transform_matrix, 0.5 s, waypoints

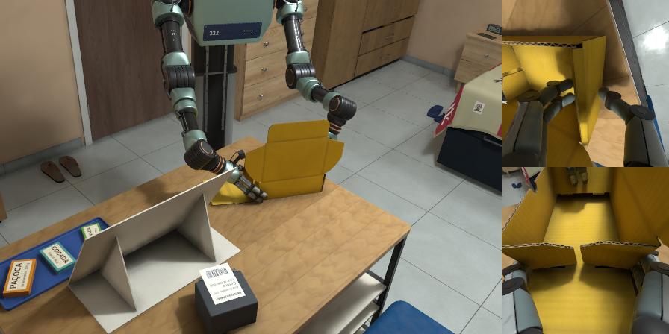R 628 -88 22, 2 79 -61, 100 -1 1, 126, tips 0 -90 136, 12 76 144, -12 73 146. L 627 123 42, 13 -44 -89, 13 90 -42, 35, tips 0 28 146, 12 -25 147, -12 -23 147. Base. Camera 1807 -626 955, -76 34 -56, 36 93 7
right matrix: 0.000 1.000 0.018 0.628 0.611 -0.014 0.792 -0.088 0.792 0.011 -0.611 0.022; gripper: 0.126; thumb: 0.000 -0.090 0.136; index: 0.012 0.076 0.144; middle: -0.012 0.073 0.146
left matrix: -0.983 0.129 0.133 0.627 0.059 0.897 -0.439 0.123 -0.176 -0.424 -0.889 0.042; gripper: 0.035; thumb: 0.000 0.028 0.146; index: 0.012 -0.025 0.147; middle: -0.012 -0.023 0.147
base: 0.000 0.000 0.000

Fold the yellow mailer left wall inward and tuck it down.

right matrix: -0.001 1.000 0.020 0.628 0.612 -0.016 0.791 -0.088 0.791 0.013 -0.612 0.022; thumb: 0.000 -0.076 0.144; index: 0.012 0.065 0.148; middle: -0.012 0.063 0.149
left matrix: -0.983 0.121 0.137 0.626 0.054 0.906 -0.419 0.121 -0.175 -0.404 -0.898 0.043; gripper: 0.020; thumb: 0.000 0.025 0.145; index: 0.012 -0.024 0.147; middle: -0.012 -0.019 0.147
